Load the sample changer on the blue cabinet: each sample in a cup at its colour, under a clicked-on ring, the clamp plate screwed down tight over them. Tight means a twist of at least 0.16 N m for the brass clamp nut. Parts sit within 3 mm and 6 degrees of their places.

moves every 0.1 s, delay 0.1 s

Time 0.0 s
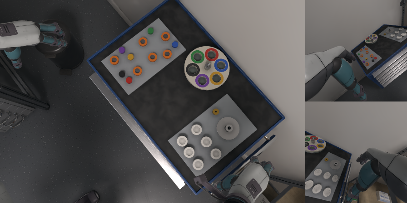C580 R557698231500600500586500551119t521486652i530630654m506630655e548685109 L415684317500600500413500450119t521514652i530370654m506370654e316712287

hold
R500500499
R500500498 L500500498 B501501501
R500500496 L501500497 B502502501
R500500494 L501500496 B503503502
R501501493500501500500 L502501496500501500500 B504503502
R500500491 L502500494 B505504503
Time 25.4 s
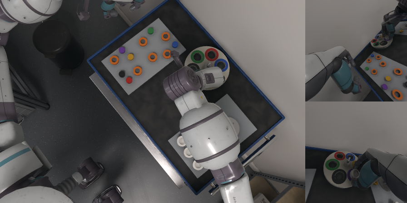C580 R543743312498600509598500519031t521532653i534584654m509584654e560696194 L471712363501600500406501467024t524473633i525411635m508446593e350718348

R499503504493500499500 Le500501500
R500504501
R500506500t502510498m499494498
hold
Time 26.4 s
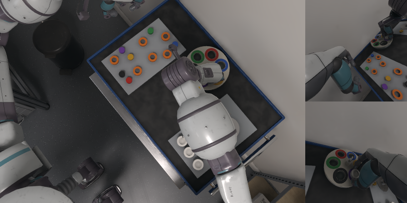C580 R543745313500600500598500519031t521532653i533584654m508583654e557694199 L471712364501600500406501467024t524473633i525411635m508446593e351719348

Rt500499500i500501500m500501500
R500501500
R500500501t500499500i500502500m500501500
R500498501m500501500
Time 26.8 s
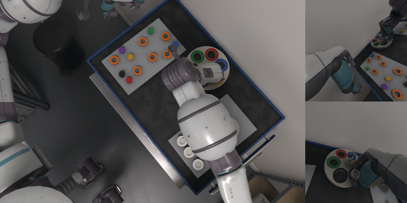C580 R543745313500600500598500521034t521531653i534585655m508585655e558694199 L471712364501600500406501467024t524473633i525411635m508446593e351719348

R500493500t500495500i500505500m500506500
R500490497t500495500i500505500
R500490488500497500500
R501493477500494500500e509493474
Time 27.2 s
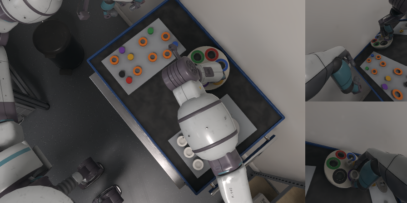C580 R543742313500600500598500521042t521527653i534590655m508590655e557693199 L471712364501600500406501467024t524473633i525411635m508446593e351719348

R503496465500489500500m501500500
R503498456500486500500
R503500453500483500500
R502500454500483501500e514506441
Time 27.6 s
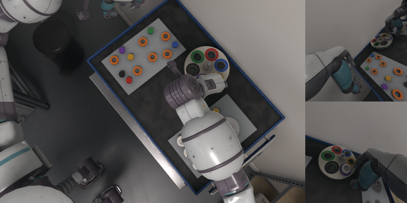C580 R544740300501600500594499534045t521525653i534591655m509591655e563692184 L471712364501600500406501467024t524473633i525411635m508446593e350719348

R502501456500482501500e511506439
R502502456500482501500e508509439
R503503455499482501500e505510439
R503502455499483501500
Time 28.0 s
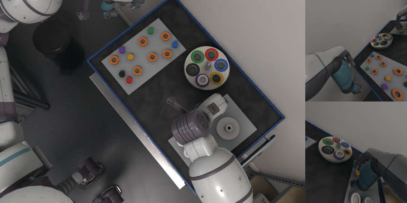C580 R545741284501600500584499554045t521525653i534591655m509591655e568695159 L471712364501600500406501467024t524473633i525411635m508446593e351719348

R503502456500484501500
R502504458500485501500
R502505464500488501500
R502505472500491501500
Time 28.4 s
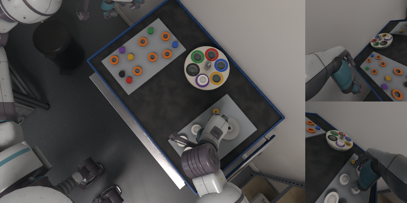C580 R546742265501600500569499572045t521525653i534591655m509591655e567700134 L471712364501600500405501467024t524473633i525411635m508446593e350718348

R501505482
R501505490499498501500
R501505496
R501504499e499498497
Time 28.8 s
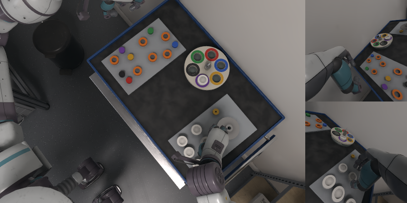C580 R546744255500600500560499580045t521525653i534591655m509591655e566703123 L471712364501600500406501467024t524473633i525411635m508446593e350718348

hold
hold
hold
hold
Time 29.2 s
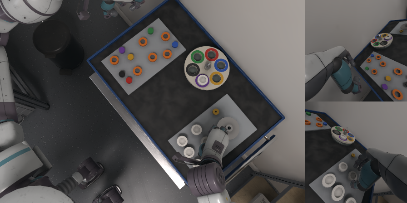C580 R547745254500600500560500580045t521525653i534591655m509591655e566703122 L471712364501600500406501467024t524473633i525411635m508446593e351719348

R500505501
R501509501
R501513500
R501513500
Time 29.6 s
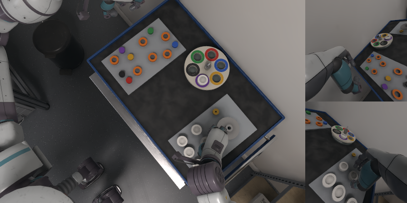C580 R547747255500600500560500580045t521525653i534591655m509591655e566704123 L471712364501600500406501467024t524473633i525411635m508446593e351719348

R500511500
R500507500
hold
hold
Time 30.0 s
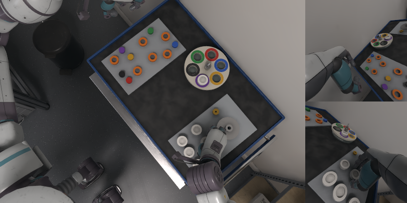C580 R547751255500600500560500580045t521525653i534591655m509591655e566706122 L471712364501600500406501467024t524473633i525411635m508446593e351719348

hold
Rt500503500i500496500m500496500
Rt500505500i500495500m500495500
Ri500495500m500495500
Rt500504500i500495500m500495500
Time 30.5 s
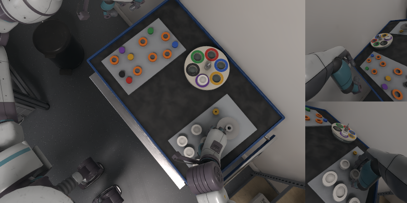C580 R547751255500600500560500580038t521528653i534587655m509587655e566706122 L471712364501600500406501467024t524473633i525411635m508446593e351719348

Rt500503500i500495500m500495500
Rt500499500
Rt500503499i500498499m500499499
Rt501508499i499497499m499498499
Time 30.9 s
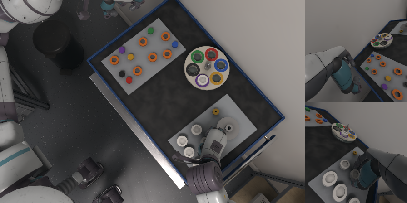C580 R547751255500600500560500580034t521529653i534583655m509583655e566706122 L471712364501600500406501467024t524473633i525411635m508446593e351719348

Rt501513498i499497499m499497499
Ri499496499m500496499
R500497500t501512498i500493499m500494498
R500493500
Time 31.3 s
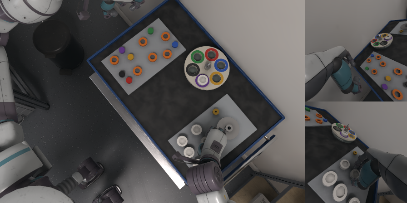C580 R547751254500600500560500580032t521532653i533584655m509583655e566706122 L471712364501600500406501467024t524473633i525411635m508446593e351719348

R500485504
R501478509i499493498
R504476521500499500500e503485519
R506479535500498500500
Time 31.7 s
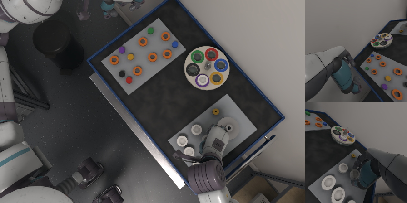C580 R547744257500600500560500580031t521531653i534583655m509583654e566704124 L471712364501600500406501467024t524473633i525411635m508446593e351719348

R508485546500497500500
R509490551500496500500
R509494552500496500500e503494547
R509496551501497500500e501495546
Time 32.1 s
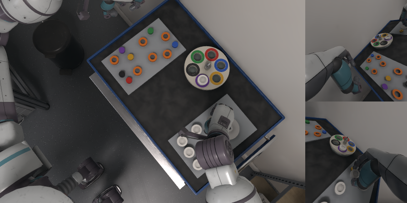C580 R550739273499600499557501582031t521531653i534583655m509583654e568700141 L471712364501600500406501467024t524473633i525411635m508446593e351719348

R509496551501497499500e500498545
R509498552501497499500e498499546 Le500500500
R509498551501497499500e496498544
R508501547501497499500e495500541
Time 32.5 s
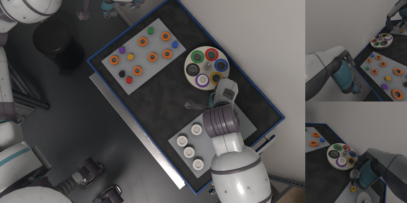C580 R554737297499600499553501585031t521531653i534583655m509582654e568698160 L471712364501600500406501467024t524473633i525411635m508446593e350718348

R507500540
R506501531501498499500
R504503522
R503504514
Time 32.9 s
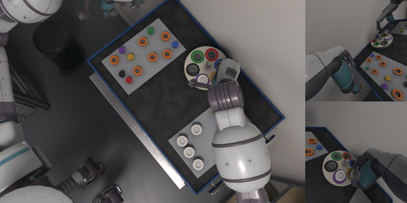C580 R557737313500600499550501587031t521531653i534583655m509583654e566698176 L471712364501600500406501467024t524473633i525411635m508446593e351718348

R502504507
R501504502501500500500
hold
R500502499
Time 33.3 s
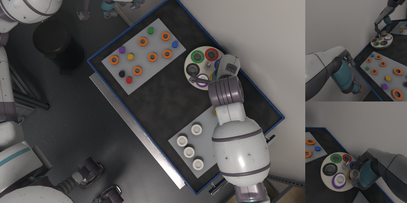C580 R557739316500600499549501587031t521531653i534583655m509582654e565699179 L471712364501600500406501467024t524473633i525411635m508446593e350719348

hold
hold
hold
R502502500503500504500
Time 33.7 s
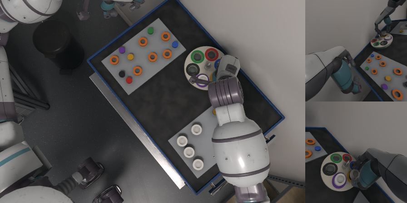C580 R557739315500600500549500587031t521531653i534583655m509582654e565699179 L471712364501600500406501467024t524473633i525411635m508446593e350719348

R504505499505500508500
R505508498505500509500
R504509498504500507500
R502507499502500504500e502506493
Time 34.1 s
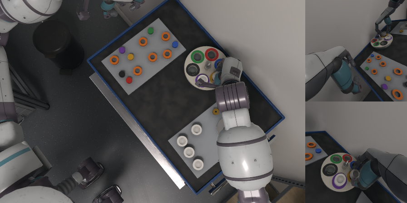C580 R558741315492600505549500587031t521531653i534583655m509582654e566704176 L471712364501600500406501467024t524473633i525411635m508446593e350719348

R500504500501500502500e501502496
R500501500e500499500
R501501499
R501500499499500497500
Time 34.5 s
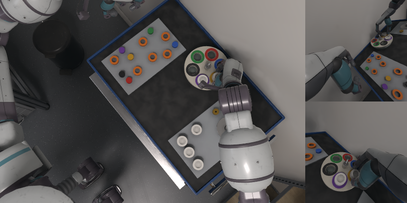C580 R558743315488599507549500587031t521531653i534583655m509582654e567706174 L471712364501600500406501467024t524473633i525411635m508446593e351719348

R499501500497500494500
R497500502495500492500
R496502503494500491500
R497503502
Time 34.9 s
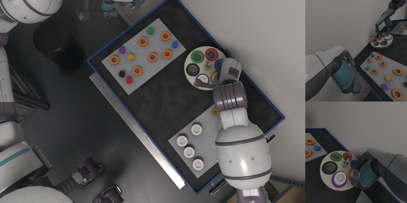C580 R558743315496600502549500587031t521531653i534583655m509582654e566703176 L471712364501600500406501467024t524473633i525411635m508446593e350719348

R498504501
hold
R500502500
hold
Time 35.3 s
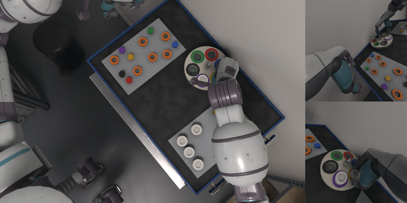C580 R558745315499600500549500587031t521531653i534583655m509582654e566702178 L471712364501600500406501467024t524473633i525411635m508446593e350719348

hold
R500501500500499499500t501506499i499497500m500498500
R500501500500498499500t501500500i500501500m500499500
Rt500499500m500501500
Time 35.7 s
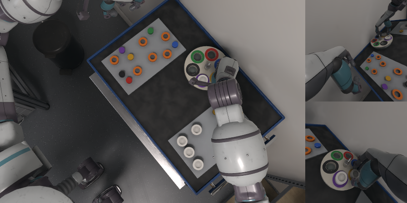C580 R558745315500600500549500587032t521531653i534584655m509583655e566702178 L471712364501600500406501467024t524473633i525411635m508446593e350719348

R500500500t500499500
R500499500t500499500i500501500m500501500
R500497500t500498500m500501500
R500493500t500495500i500505500m500506500
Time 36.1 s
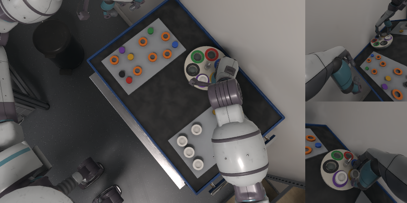C580 R558744315500600500548500588035t521529653i534585655m509584655e566702178 L471712364501600500406501467024t524473633i525411635m508446593e350719348

R500488499t500494500i500506500m500507500
R497486492t500496500e501491492
R494487483t500499500e503490485
R488492470i499500500e505495474
